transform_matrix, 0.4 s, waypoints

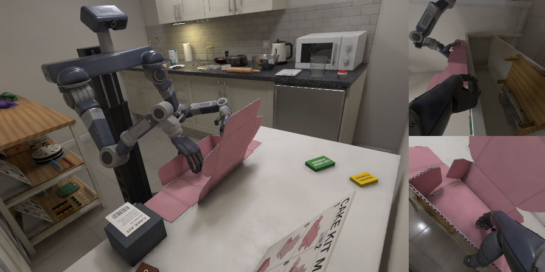R 542 -54 38, -18 -3 -98, 97 17 -18, 78, tips 15 0 124, 21 93 126, 4 93 125, -12 94 122, -27 92 108. L 526 291 -19, 80 -8 -60, -1 99 -15, 0, tips 32 -77 95, 29 -110 121, 5 -40 64, -10 -38 58, -22 -37 54. Base. Camera 1133 -573 546, -62 65 -45, 76 64 -11
right matrix: -0.173 0.969 -0.176 0.542 0.985 0.171 -0.027 -0.054 0.004 -0.178 -0.984 0.038; gripper: 0.078; thumb: 0.015 0.000 0.124; index: 0.021 0.093 0.126; middle: 0.004 0.093 0.125; ring: -0.012 0.094 0.122; little: -0.027 0.092 0.108
left matrix: -0.603 -0.008 0.797 0.526 -0.121 0.989 -0.082 0.291 -0.788 -0.146 -0.598 -0.019; gripper: 0.000; thumb: 0.032 -0.077 0.095; index: 0.029 -0.110 0.121; middle: 0.005 -0.040 0.064; ring: -0.010 -0.038 0.058; little: -0.022 -0.037 0.054
base: 0.000 0.000 0.000

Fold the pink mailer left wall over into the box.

right matrix: -0.175 0.969 -0.173 0.549 0.985 0.173 -0.028 -0.054 0.003 -0.175 -0.985 0.014; middle: 0.004 0.094 0.125; ring: -0.012 0.093 0.122; little: -0.028 0.095 0.107
left matrix: -0.603 -0.008 0.797 0.547 -0.120 0.989 -0.081 0.292 -0.788 -0.145 -0.598 -0.018; thumb: 0.032 -0.078 0.095; index: 0.028 -0.110 0.122; little: -0.022 -0.038 0.055
